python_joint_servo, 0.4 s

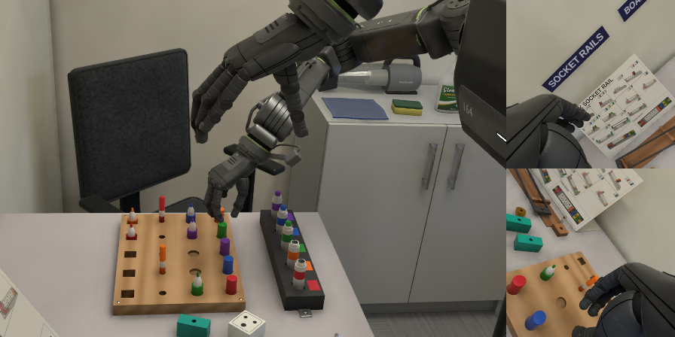R joints 55 55 -83 112 33 -50 51, 494 -173 132, 1 0 -100, 93 36 1, 19, tips 12 24 105, 20 55 106, 6 55 106, -8 34 56, -18 33 50. L joints -24 132 34 107 101 -54 46, 529 266 486, 0 0 -100, -100 0 0, 81, tips 13 10 103, 18 -89 104, 3 -90 105, -11 -90 102, -24 -88 86. Torso joints 837. Base. Camera 621 836 720, -15 -89 -43, -99 13 7
right.servo_j([0.954, 0.963, -1.446, 1.957, 0.579, -0.876, 0.898])
right.gripper.move(0.019)
right.move_thumb(0.012, 0.024, 0.105)
right.move_index(0.020, 0.055, 0.106)
right.move_middle(0.006, 0.055, 0.106)
right.move_ring(-0.008, 0.034, 0.056)
right.move_little(-0.018, 0.033, 0.050)
left.servo_j([-0.413, 2.298, 0.594, 1.873, 1.766, -0.939, 0.798])
left.gripper.move(0.081)
left.move_thumb(0.013, 0.010, 0.103)
left.move_index(0.018, -0.089, 0.104)
left.move_middle(0.003, -0.090, 0.105)
left.move_ring(-0.011, -0.090, 0.102)
left.move_little(-0.024, -0.088, 0.086)
torso.move(0.837)
base.move(0.000, 0.000, 0.000)

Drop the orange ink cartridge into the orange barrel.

right.servo_j([1.018, 0.668, -1.416, 1.498, 0.684, -0.831, 0.791])
right.move_thumb(0.013, 0.024, 0.105)
right.move_little(-0.018, 0.033, 0.049)
left.servo_j([-0.412, 2.297, 0.594, 1.874, 1.766, -0.940, 0.798])
